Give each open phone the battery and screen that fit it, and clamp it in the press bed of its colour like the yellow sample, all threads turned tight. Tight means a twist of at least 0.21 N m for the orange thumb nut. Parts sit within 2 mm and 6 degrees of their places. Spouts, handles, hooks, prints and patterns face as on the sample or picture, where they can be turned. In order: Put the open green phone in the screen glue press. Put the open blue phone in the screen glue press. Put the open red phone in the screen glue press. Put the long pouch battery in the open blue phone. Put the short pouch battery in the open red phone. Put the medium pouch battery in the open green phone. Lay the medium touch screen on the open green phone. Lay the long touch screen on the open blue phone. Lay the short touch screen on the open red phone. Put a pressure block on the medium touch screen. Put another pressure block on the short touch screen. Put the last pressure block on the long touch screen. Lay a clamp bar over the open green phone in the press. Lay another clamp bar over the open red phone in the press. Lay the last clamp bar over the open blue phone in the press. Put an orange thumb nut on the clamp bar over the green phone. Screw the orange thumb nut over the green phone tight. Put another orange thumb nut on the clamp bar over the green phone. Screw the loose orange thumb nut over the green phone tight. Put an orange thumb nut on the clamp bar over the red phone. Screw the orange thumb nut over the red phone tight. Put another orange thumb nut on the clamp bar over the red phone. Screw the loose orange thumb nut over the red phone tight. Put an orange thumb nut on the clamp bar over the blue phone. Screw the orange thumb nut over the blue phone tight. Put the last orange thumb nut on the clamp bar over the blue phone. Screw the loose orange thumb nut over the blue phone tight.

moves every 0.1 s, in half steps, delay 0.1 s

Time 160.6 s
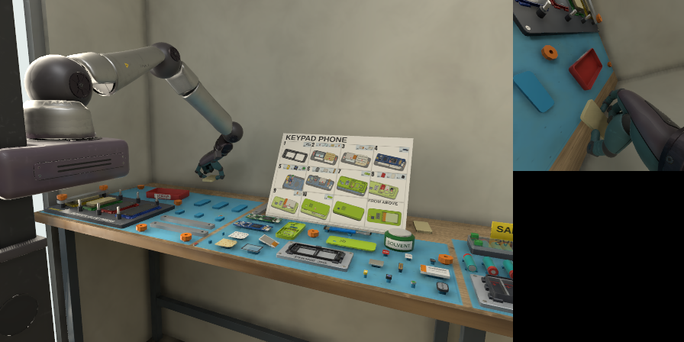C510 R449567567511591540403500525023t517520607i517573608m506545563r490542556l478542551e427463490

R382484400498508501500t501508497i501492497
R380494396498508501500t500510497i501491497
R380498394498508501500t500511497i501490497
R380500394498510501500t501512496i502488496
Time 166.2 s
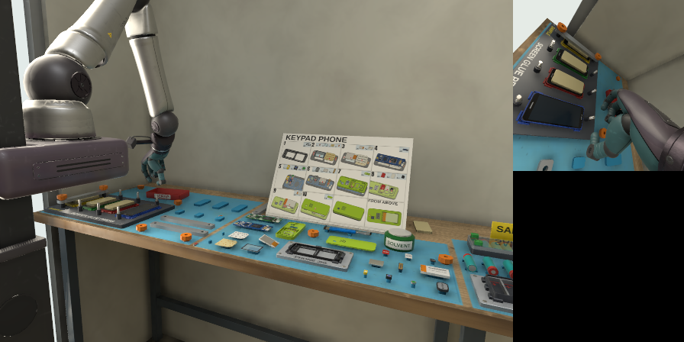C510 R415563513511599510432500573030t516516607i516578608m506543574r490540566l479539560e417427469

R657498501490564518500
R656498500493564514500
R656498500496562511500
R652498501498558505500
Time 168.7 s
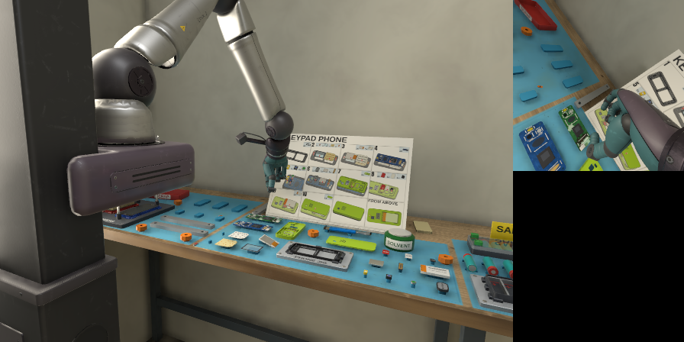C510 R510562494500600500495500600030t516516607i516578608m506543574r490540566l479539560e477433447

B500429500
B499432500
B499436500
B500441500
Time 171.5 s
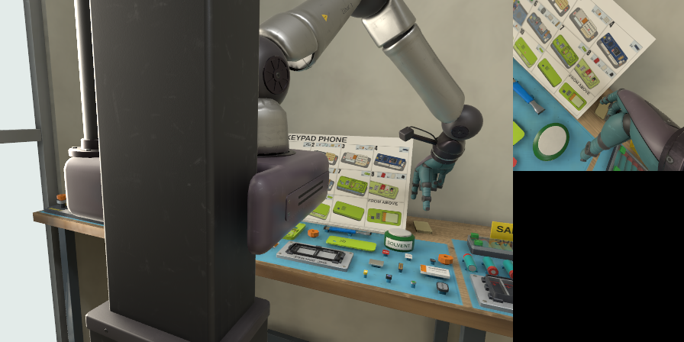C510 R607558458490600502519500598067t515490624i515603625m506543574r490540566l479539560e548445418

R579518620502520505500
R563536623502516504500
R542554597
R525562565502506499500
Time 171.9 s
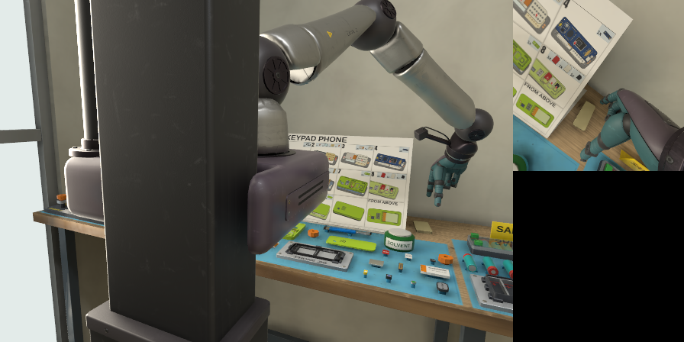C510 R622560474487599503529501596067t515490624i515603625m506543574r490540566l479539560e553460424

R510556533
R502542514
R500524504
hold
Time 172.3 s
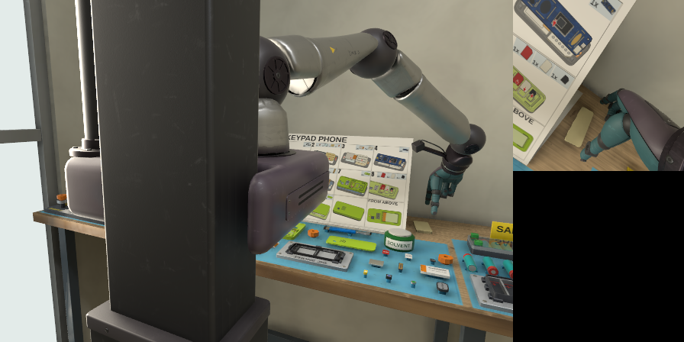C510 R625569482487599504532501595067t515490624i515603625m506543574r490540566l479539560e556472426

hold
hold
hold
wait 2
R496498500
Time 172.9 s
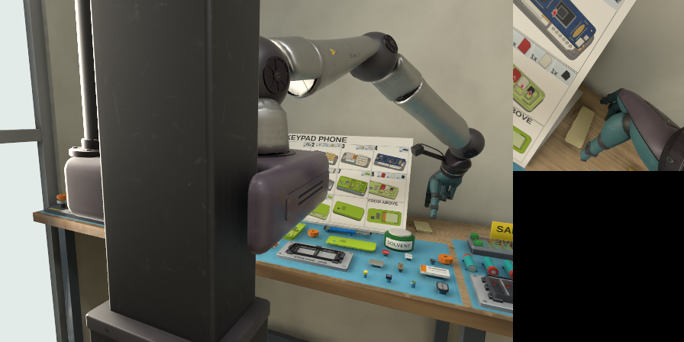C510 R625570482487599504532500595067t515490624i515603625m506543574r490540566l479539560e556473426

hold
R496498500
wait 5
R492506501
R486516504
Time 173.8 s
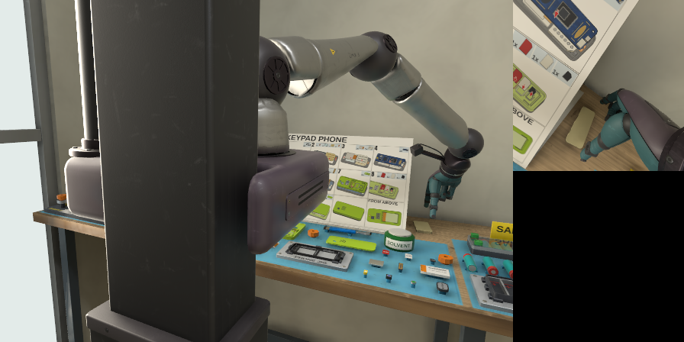C510 R625570482487599504532500595067t515490624i515603625m506543574r490540566l479539560e556473427

R481538506
R479556507
R483562506e509538500
R490554502
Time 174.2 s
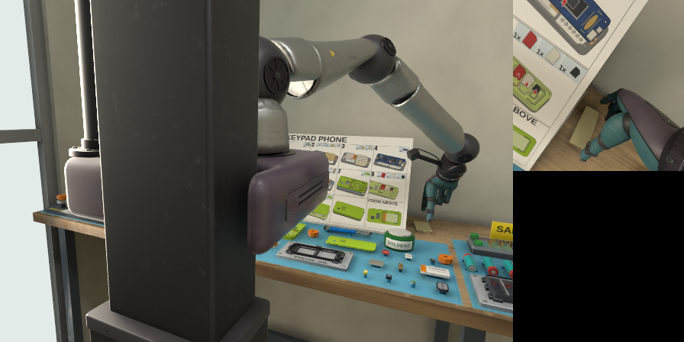C510 R623575483487599504532500595067t515490624i515603625m506543574r490540566l479539560e555475427

R496540500
R499524498
R497514499
hold
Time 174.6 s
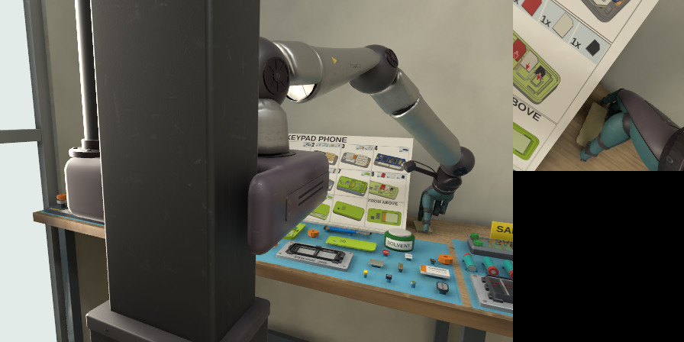C510 R622582484487599504532500595067t515490624i515603625m506543574r490540566l479539560e557479427

hold
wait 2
Rt500506501i500495501
hold
Ri500495500
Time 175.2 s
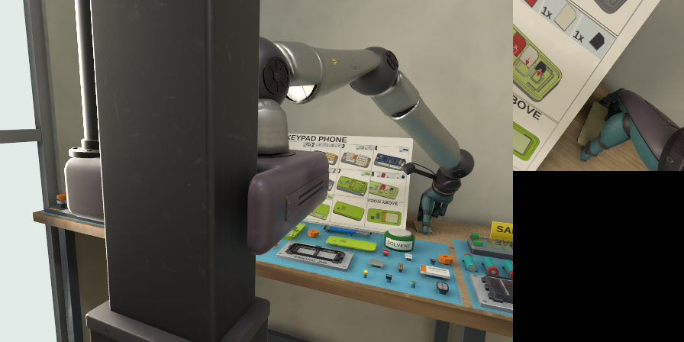C510 R621583484487599504532500595066t515491624i515602625m506543574r490540566l479539560e557480427

Rt500499500i500499500
Rt500507502i500490502m500500499r500500499l500500499
Rt500517503i500481503m500500497r500500497l500500497
Rt500524503i501475502l501500497
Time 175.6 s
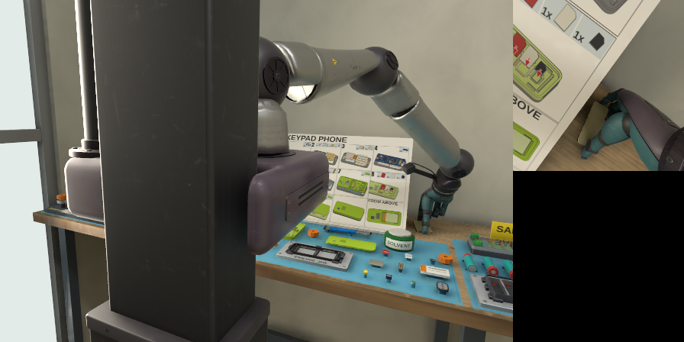C510 R621583484487599504532500595062t515494625i515598625m506543574r490540566l479539559e557480427

Rm500500497r500500497
Rt501523502m500500497r500500497l501501497
Rm500500497r500500497
Rm500500497r500500497l500500498
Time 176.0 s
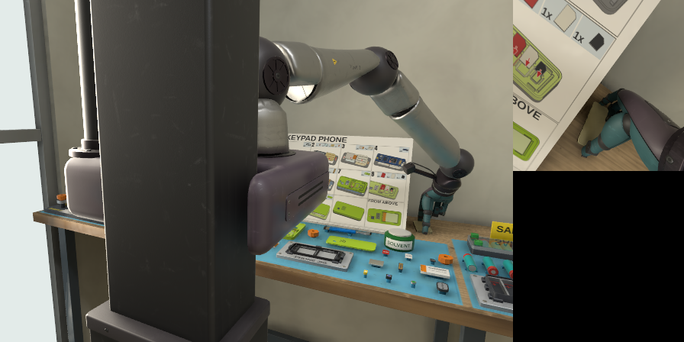C510 R621583484487599504532500595059t515495625i515597626m506543570r490540562l479539556e557480427

Rm500500497r500500497l500500498
R499496498
R499490498m500500497r500501498l500501498
R499476498
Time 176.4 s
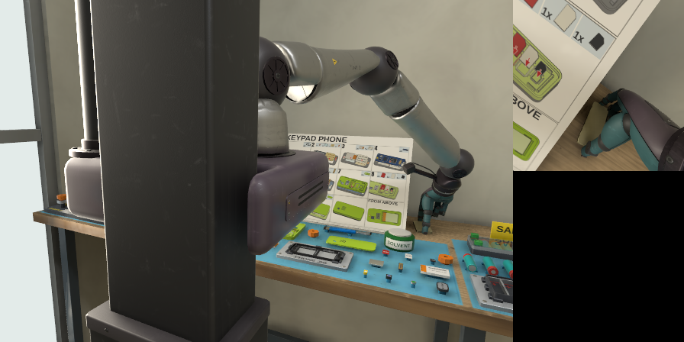C510 R622583484487599504532500595059t515495625i515597626m506543566r490540559l479540553e557480427

R499460498
R497434499m500501498r499501499l500501499
R497406499
R497376497
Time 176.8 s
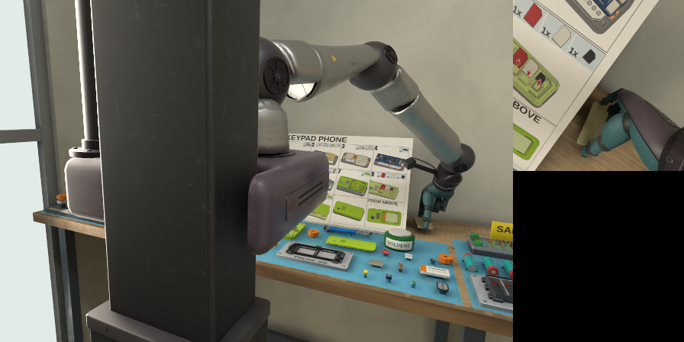C510 R622578484487599504532500595059t515495625i515597626m506544564r490541557l479541552e556477427

R493358490m500501500r500501499
R488352473
R478358451501502502500e461384476
R465382424e459380464
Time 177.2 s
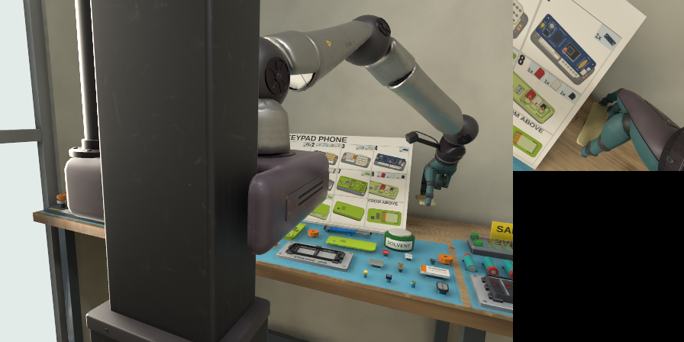C510 R621559483487599504532500595060t515495625i515597626m506545563r490542556l478541551e551463427

R450414395
R437448377
R425474369500502500500
R410490374
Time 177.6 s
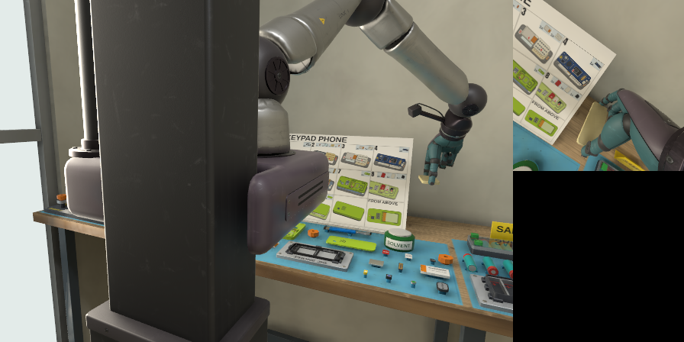C510 R615544469487599505533500594060t515495625i515597626m506545563r490542556l478541551e545444421

R394498383498502501500
R378500400498502501500
R365500416
R355500436498502501500
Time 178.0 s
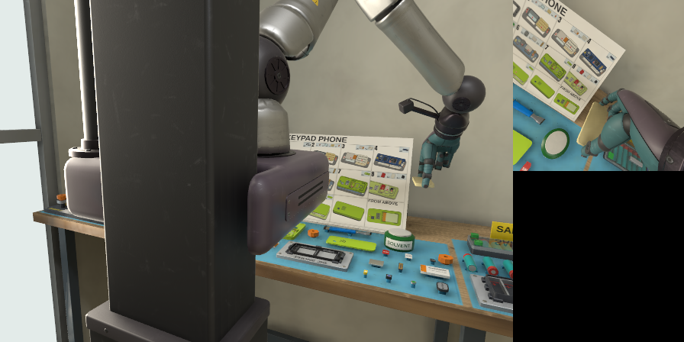C510 R601542451487599505534499594060t515495625i515597626m506545563r490542556l478541551e538431413

R349500452498502501500
R344500470499504503500
R341498484
R341498498
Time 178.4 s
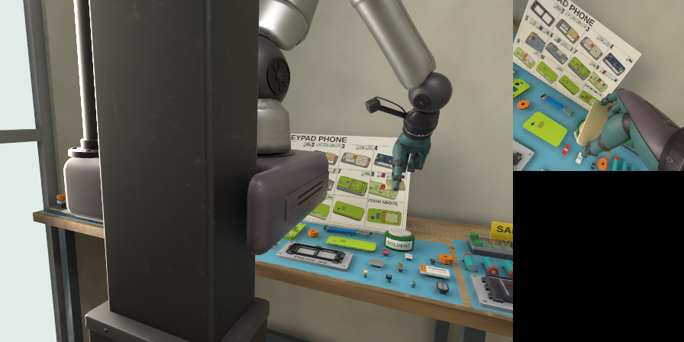C510 R578542443488599505535500594060t515495625i515597626m506545563r490542556l478541551e527421407

R340500507500502500500
R343500517500502500500
R343500523500504500500
R344500529
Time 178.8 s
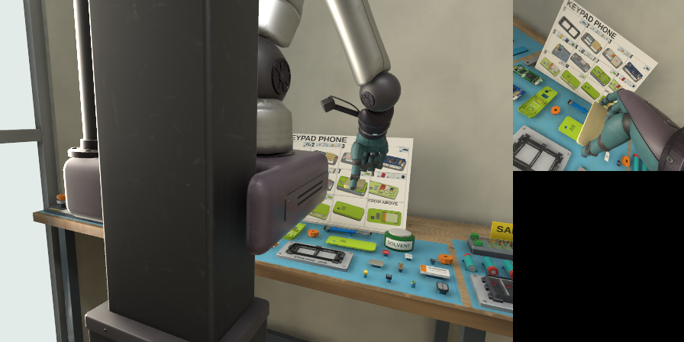C510 R554542444487599506537499593060t515495625i515597626m506545563r490542556l478541551e516414402

R347498535
R346500539499502503500
R348500543
R350500546499504503500
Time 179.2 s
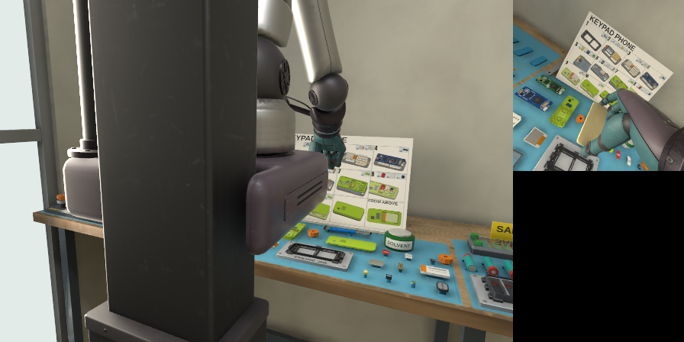C510 R531542450488599506538500592060t515495625i515597626m506545563r490542556l478541551e504410400

R351500550
R353498554500504500500
R352498556
R353504558
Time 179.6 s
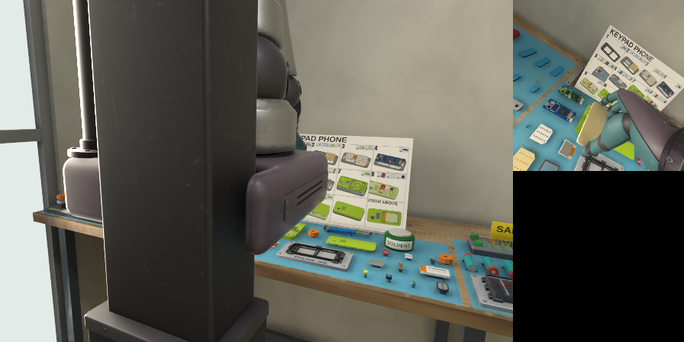C510 R508542458487599505540500592060t515495625i515597626m506545563r490542556l478541551e490410400

R354512560501502502500
R373540553e362554530
R402576540503502501500e377574563
R438600524
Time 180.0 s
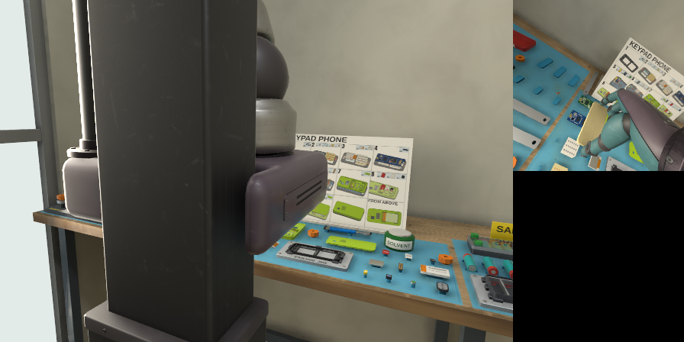C510 R486544467487599505541501591060t515495625i515597626m506545563r490542556l478541551e470414402

R470604511
R488584503
R497552499
hold
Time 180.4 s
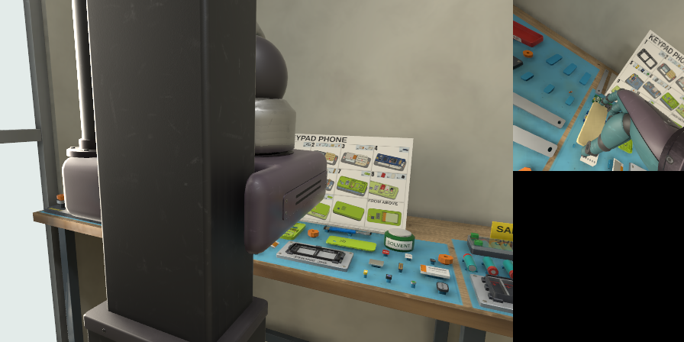C510 R479559471487599506541500591060t515495625i515597626m506545563r490542556l478541551e458427415

hold
hold
hold
hold
hold
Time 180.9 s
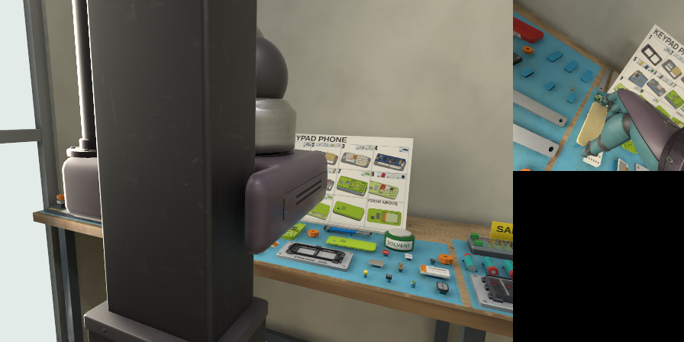C510 R478562471487599506541500591060t515495625i515597626m506545563r490542556l478541551e457429418

R503498497
hold
hold
R504498498
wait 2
R501498497
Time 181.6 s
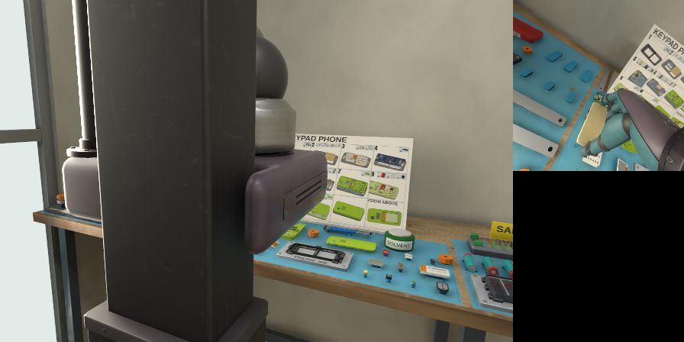C510 R479562470487599506541500591060t515495625i515597626m506545563r490542556l478541551e457429418

hold
B500503500
B499510500
B499521500
B498533500
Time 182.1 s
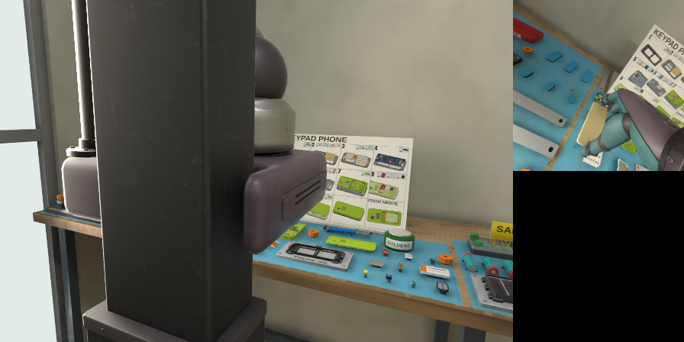C510 R478562471487599506541500591060t515495625i515597626m506545563r490542556l478541551e456429418

R497500499499500498500 B497544500
B496552499
B496558499
B497563499
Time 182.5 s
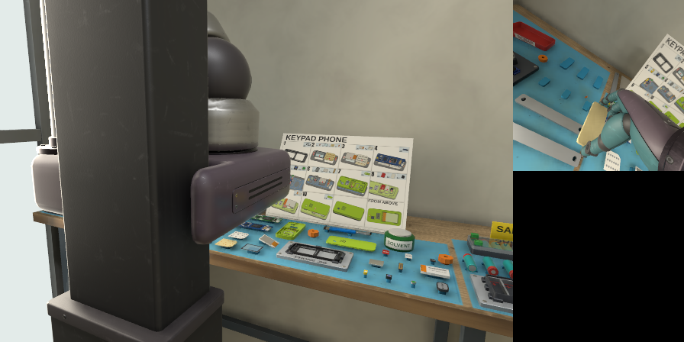C510 R463562477487599506541500591060t515495625i515597626m506545563r490542556l478541551e441429424

B496565500
B496565500
B496563500
B497559499
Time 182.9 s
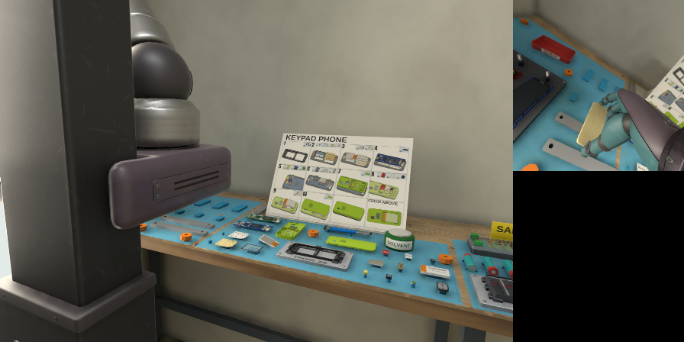C510 R438563487488599506541500591060t515495625i515597626m506545563r490542556l478541551e416429434

B497553499
B497545499
B497536500
B498525500
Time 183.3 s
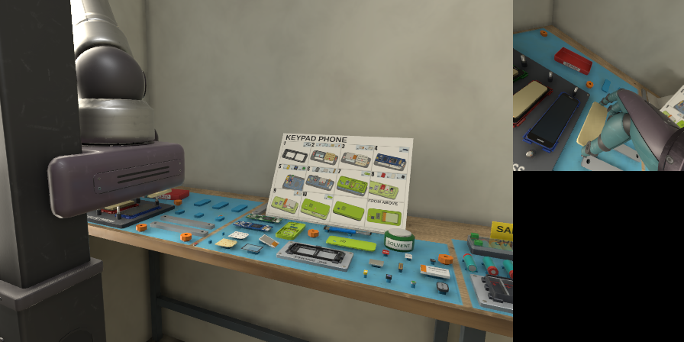C510 R418562495488599506542500591060t515495625i515597626m506545563r490542556l478541551e396429442

B499514500
hold
hold
hold
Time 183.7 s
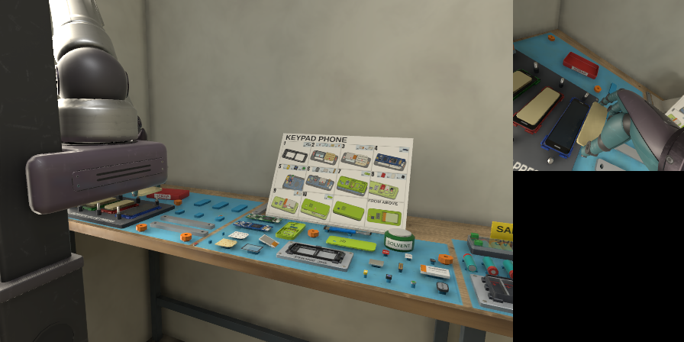C510 R411562498488599506542500591060t515495625i515597626m506545563r490542556l478541551e389429445

hold
hold
hold
hold
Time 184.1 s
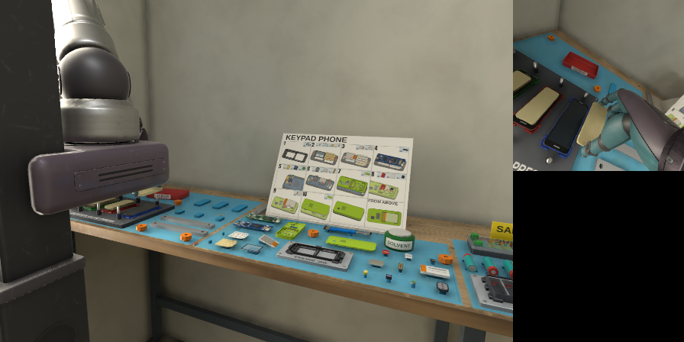C510 R411562497488599506542500591060t515495625i515597626m506545563r490542556l478541551e389429445

hold
R496498500
R490498502
R482498508
R473500512
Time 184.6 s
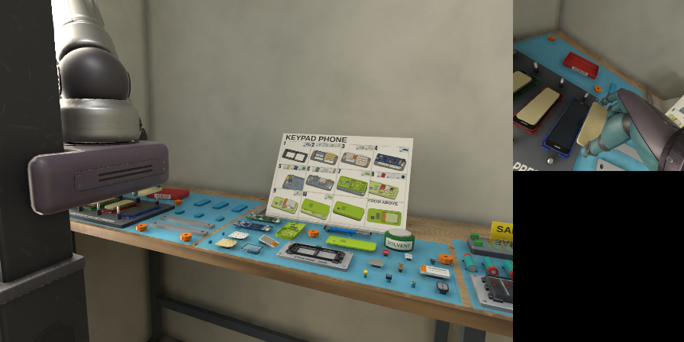C510 R411562498488599506542500591060t515495625i515597626m506545563r490542556l478541551e388429444

R460510518
R451522522t500522502i501475501r500501499
R456536520
R469546514
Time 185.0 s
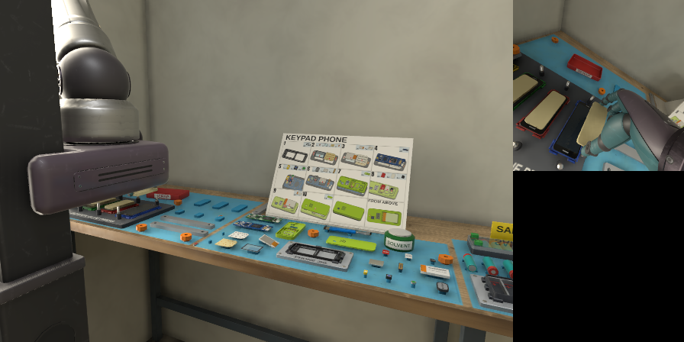C510 R405564500488599506542500591060t515495625i515596626m506545563r490542556l478541551e384432444

R483544506
R494536501
hold
R501510497
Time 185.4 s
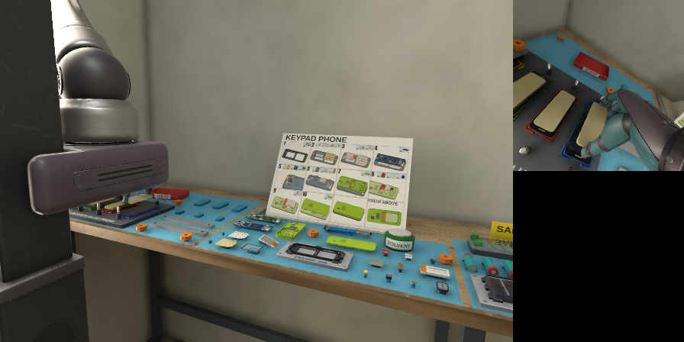C510 R401570502488599506542500591061t515494625i515595626m506545563r490543556l478541551e379438447

hold
hold
hold
Rt501524503i501477502
hold
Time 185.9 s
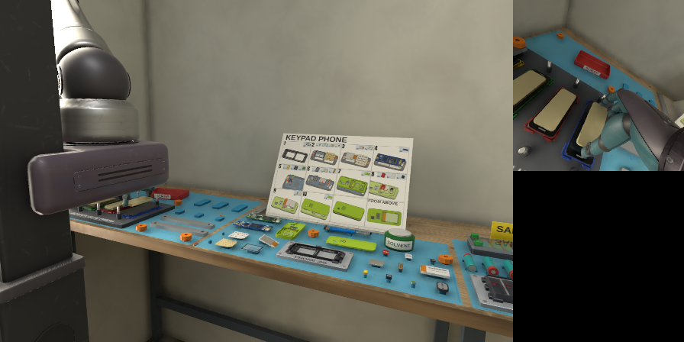C510 R401572502488599506542500591061t515494625i516596626m506545563r490543556l478541551e379439448

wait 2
R504506498
R504514498500498500500
R504524498
R502528499
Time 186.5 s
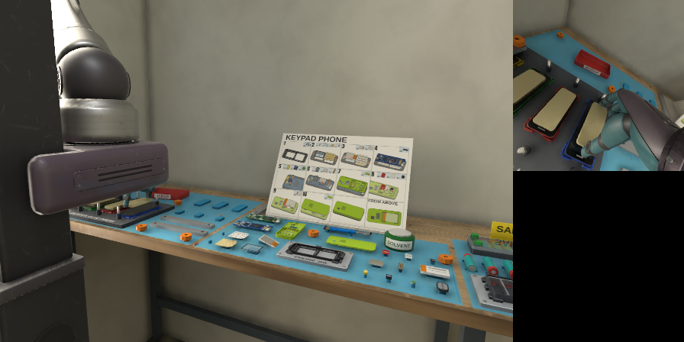C510 R402573502488599506541500591060t515495625i516596626m506545563r490543556l478541551e379440448

R502526499500498500500
R502520499
hold
hold
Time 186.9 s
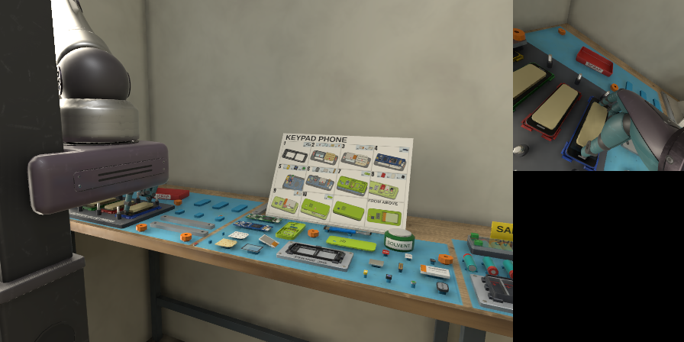C510 R402577503488599506540500591060t515495625i516596626m506545563r490543556l478541551e379444451

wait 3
Rt500512502i500488501
Rt500499500i500499500
Rt500498500i500502500
Ri500502500
hold
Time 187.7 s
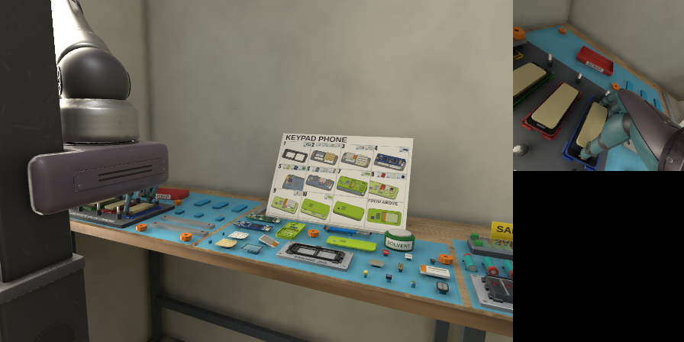C510 R402577503488599506540500592064t515492624i515598626m506545563r490543556l478541551e379444452

hold
R501496497
R501488497
R501472497
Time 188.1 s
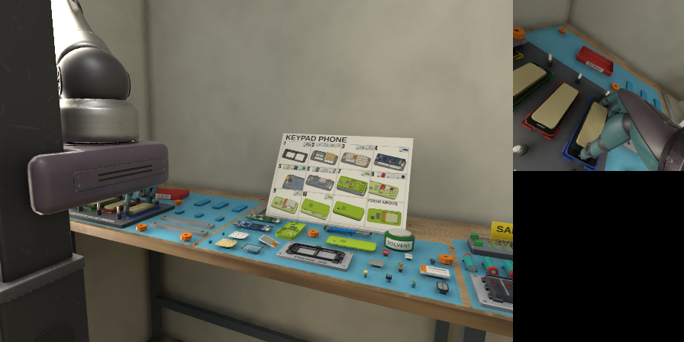C510 R402577503488599506540500592064t515492624i515599626m506545563r490543556l478541551e379444452

R501450497
R501434497t500499500i500502499m500499505r500500503l500500503
R501426497i500503499m500500506r500499503l500499503
R501436497t500499500i500504499m500500506r500498507l501498506
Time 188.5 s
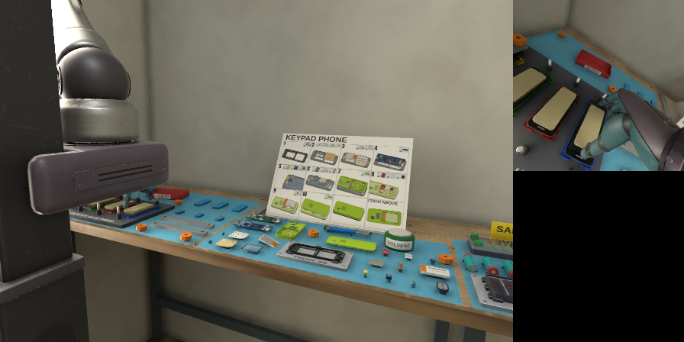C510 R402572503488599506540500592064t515492624i515599626m506545564r490543556l478541551e380439448

R501456497t500499500m500500505r500499503l500499504
Rm500499505r500500502l500500503
Rr500500502l500500502
hold
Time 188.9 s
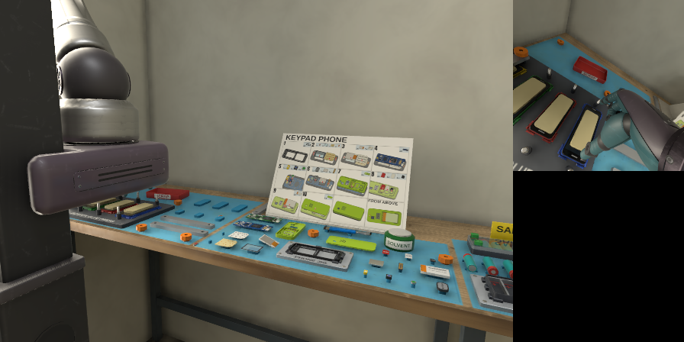C510 R402564502488599506540500592067t515491624i515602625m506544572r490541562l478540557e382432443

Rr500500502
Rr500500502l501500501
Ri500501500m500500501
Rt500499500i502502500m499501512
Rt500498499i505503499m498509532
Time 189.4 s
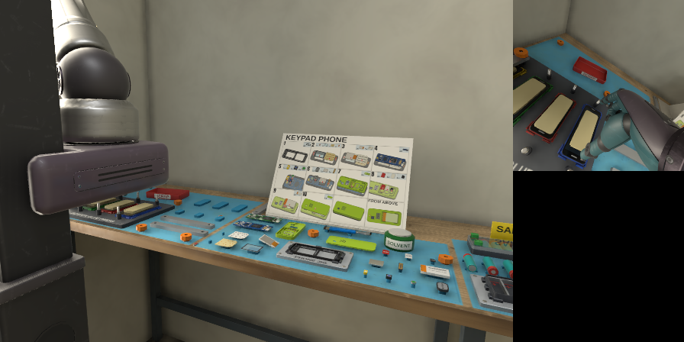C510 R402564503488599506540500592067t515491624i516602625m506544575r490541565l479540559e382432443

Rt500498499i507503499m499537546
Ri506502499m501559536r500499501
Rt500499500i503501500m502544518
Rm502525501
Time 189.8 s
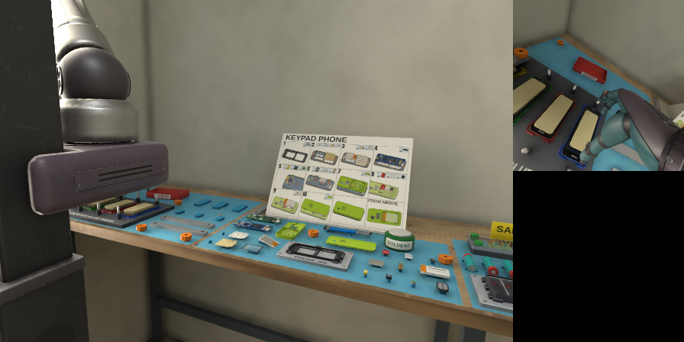C510 R402564503488599506540500592094t515488623i523605624m505589626r490540566l479540559e382432443

Rm500511499
hold
hold
R506494499500504500500m500501500
